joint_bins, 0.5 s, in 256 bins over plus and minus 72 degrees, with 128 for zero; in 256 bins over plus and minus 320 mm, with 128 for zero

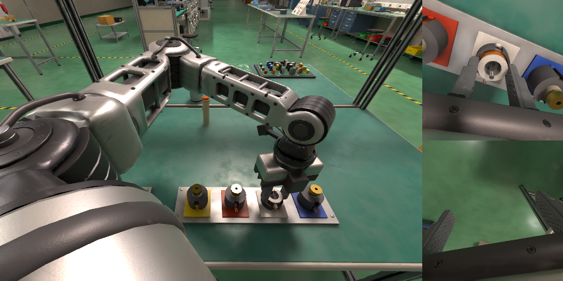R joints 40 108 -5 114 -60 115 -145, 250 -420 282, 0 1 -100, 20 98 1, 110. L joints 92 42 -97 123 88 -84 -42, 350 129 45, 0 0 -100, 84 -53 0, 37. Torso joints 322. Base. Head 49 41. Camera 96 63 403, 50 56 -66, 75 -66 0

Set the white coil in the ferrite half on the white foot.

128 128 128 128 128 128 128 255 128 128 128 128 128 128 128 115 128 128 128 128 128 128
